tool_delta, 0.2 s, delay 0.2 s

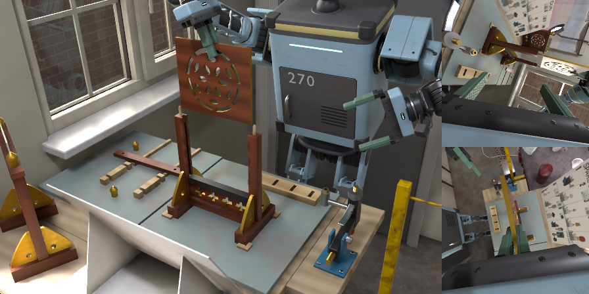R -30 320 1037, 33 91 -23, -56 0 -83, 8. L 311 511 989, -90 40 15, -39 -92 7, 110. Base. Camera 824, -2 49 87, 100 5 0

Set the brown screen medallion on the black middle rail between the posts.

R486500528500500500492 L500500500 B500500500
